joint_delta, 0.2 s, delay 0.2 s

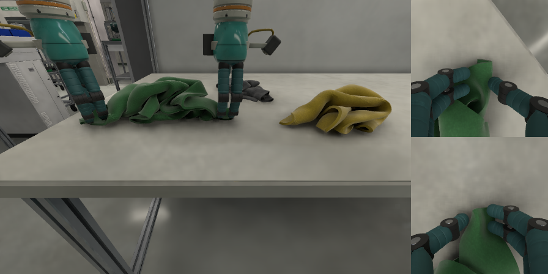R joints 103 44 -71 100 84 -90 -103, 485 -42 817, 1 0 -100, -100 -1 -1, 22, tips 0 -22 145, 12 17 145, -12 17 145. L joints 130 74 -116 115 -81 61 104, 465 229 818, 1 0 -100, 73 69 0, 22, tips 0 19 143, 12 -19 145, -12 -20 145. Torso joints 388. Base. Head 0 32. Camera 185 0 934, 85 0 -53, 0 -100 0

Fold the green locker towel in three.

R499498498499498500500511t500499500i500510503m500510503 L498498499498498499501496t500499500i500502501m500503500 B500500500
